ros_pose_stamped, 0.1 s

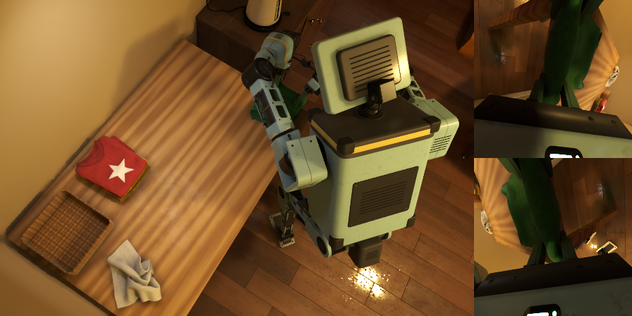R 403 70 20, -25 65 -72, 47 -56 -68, 27. L 486 142 22, -61 36 -71, -47 55 68, 28. Base. Camera -278 688 1412, 33 -19 -92, -28 -95 10
right_pose: {position: {x: 0.4028, y: 0.0698, z: 0.0197}, orientation: {x: -0.884, y: -0.278, z: 0.026, w: 0.375}}
right_gripper: {position: 0.0274}
left_pose: {position: {x: 0.4862, y: 0.1421, z: 0.0217}, orientation: {x: 0.360, y: -0.851, z: -0.306, w: 0.228}}
left_gripper: {position: 0.0283}
base: {forward: 0.0000, left: 0.0000, turn_left: 0.000}

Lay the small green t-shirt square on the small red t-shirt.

right_pose: {position: {x: 0.4028, y: 0.0698, z: 0.0202}, orientation: {x: -0.884, y: -0.279, z: 0.025, w: 0.375}}
right_gripper: {position: 0.0273}
left_pose: {position: {x: 0.4863, y: 0.1421, z: 0.0217}, orientation: {x: 0.361, y: -0.851, z: -0.306, w: 0.228}}
left_gripper: {position: 0.0282}
base: {forward: 0.0000, left: -0.0001, turn_left: 0.000}
